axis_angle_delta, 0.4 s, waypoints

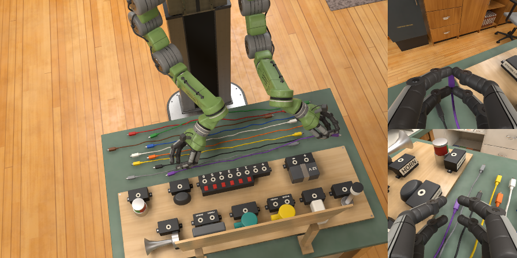R 534 -202 63, 40 -66 -64, -87 -49 -4, 16, tips 18 -16 146, 18 16 147, -18 16 147, -18 -16 147. L 547 375 95, 37 72 -59, 89 -46 1, 0, tips 18 6 146, 18 -7 147, -18 -8 146, -18 7 146. Base. Camera 1219 -164 1496, -49 3 -87, 19 98 -8

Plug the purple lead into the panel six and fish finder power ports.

right position: 0.8 -3.3 -2.3; rotation: -0.54 -0.71 0.44 10.5; gripper: 1.6; thumb: 0.0 0.0 0.0; index: 0.0 0.0 -0.1; middle: 0.0 0.0 0.0; ring: 0.0 0.0 0.0
left position: 0.0 0.0 0.0; rotation: -0.48 0.02 0.87 0.1; thumb: 0.0 -0.2 -0.1; index: 0.0 0.4 -0.2; middle: 0.0 0.2 -0.1; ring: 0.0 -0.3 -0.1
base: 0.0 0.0 0.0
